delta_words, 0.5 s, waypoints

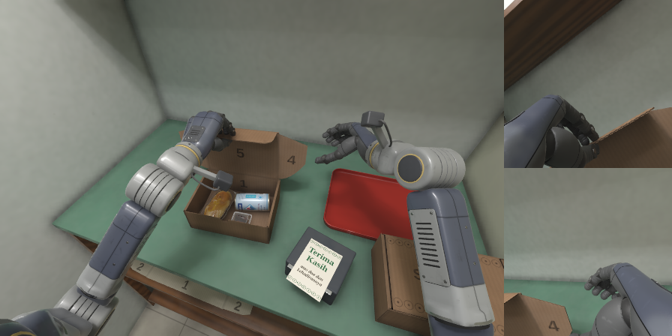R 154 370 446, -65 64 41, 42 -15 90, 65, tips 15 7 125, 22 87 126, 4 87 126, -13 87 121, -27 89 109. L -75 328 460, 31 65 69, -17 76 -63, 0, tips 15 -36 124, 22 -50 125, 4 -53 125, -13 -51 123, -27 -51 109. Base. Camera 1411, -4 69 72, 100 6 0

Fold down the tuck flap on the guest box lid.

R down 1 away 1 tipaway 0 close 25t500513499i499489500m500486500r500487500l500487500 L down 28 near 6 tipnear 3 open 4t500503500i500497500m500497500r500497500l500497500 B500500500
